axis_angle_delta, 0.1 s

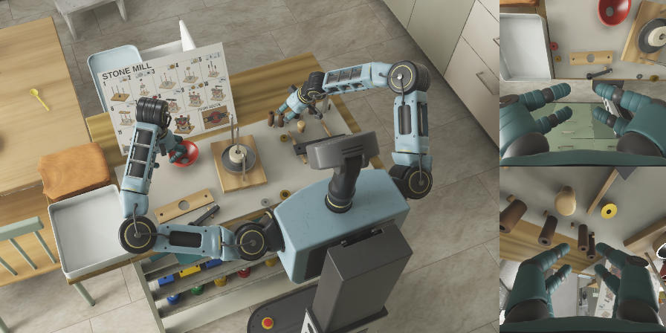R 573 -113 109, 40 22 -89, -49 87 0, 35, tips 18 -26 131, 19 25 131, -19 26 131, -19 -25 131. L 401 360 300, 0 0 -100, 0 -100 0, 28, tips 19 23 110, 19 -22 109, -19 -22 109, -19 22 109. Base. Camera -529 487 1649, 51 -21 -83, -38 -92 1

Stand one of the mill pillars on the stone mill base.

right position: 0.0 0.0 -1.0; thumb: 0.0 0.0 0.0; index: 0.0 0.0 0.0; middle: 0.0 0.0 0.0; ring: 0.0 0.0 0.0
left position: 0.0 0.0 0.0; gripper: 2.9; index: 0.0 0.0 0.0; middle: 0.0 0.1 0.0; ring: 0.0 0.0 0.0
base: 0.0 0.0 0.0
